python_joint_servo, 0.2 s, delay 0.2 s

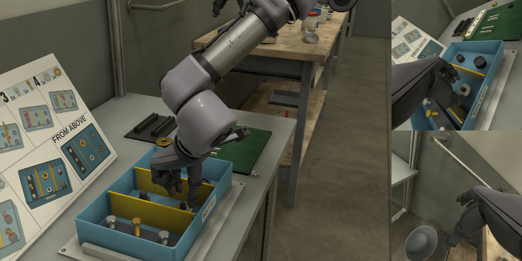R joints -13 0 127 0 -77 0, 390 -270 242, 0 0 -100, 100 0 0, 96, tips 15 -12 123, 26 105 124, 5 106 125, -16 106 122, -40 102 103. L joints -22 55 51 123 -51 -103, 182 631 59, -2 1 -100, -84 54 2, 39, tips 15 -20 124, 23 -74 126, 5 -74 126, -11 -40 66, -27 -37 60. Torso joints 726. Base. Camera -91 1225 513, 35 -83 -44, -92 -38 0
right.servo_j([-0.228, -0.004, 2.222, -0.005, -1.346, 0.001])
right.gripper.move(0.096)
right.move_thumb(0.015, -0.012, 0.123)
right.move_index(0.026, 0.105, 0.124)
right.move_middle(0.005, 0.106, 0.125)
right.move_ring(-0.016, 0.106, 0.122)
right.move_little(-0.040, 0.102, 0.103)
left.servo_j([-0.377, 0.968, 0.895, 2.141, -0.898, -1.801])
left.gripper.move(0.039)
left.move_thumb(0.015, -0.020, 0.124)
left.move_index(0.023, -0.074, 0.126)
left.move_middle(0.005, -0.074, 0.126)
left.move_ring(-0.011, -0.040, 0.066)
left.move_little(-0.027, -0.037, 0.060)
torso.move(0.726)
base.move(0.000, 0.000, 0.000)

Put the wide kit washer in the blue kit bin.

right.servo_j([-0.229, -0.001, 2.223, -0.004, -1.347, 0.002])
left.servo_j([-0.519, 1.073, 1.370, 1.686, -0.877, -1.304])
left.gripper.move(0.054)
left.move_thumb(0.015, -0.012, 0.124)
left.move_index(0.024, -0.081, 0.125)
left.move_middle(0.005, -0.082, 0.126)
